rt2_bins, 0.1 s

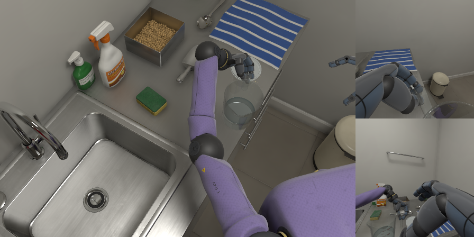R 423 -88 1240, 23 71 -66, 91 8 41, 83, tips 17 -11 104, 26 92 107, 7 92 107. L 618 66 1053, -46 -41 -79, -77 62 13, 2, tips 17 -27 105, 26 -44 106, 7 -45 106. Camera 1 451 1998, 48 -12 -87, -23 -97 0

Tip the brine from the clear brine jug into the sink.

0 128 128 128 128 128 128 0 128 128 128 128 128 128 128 128 128 127 131 128 129 128 131 255 128 128 128 128 128 128 128 128 128
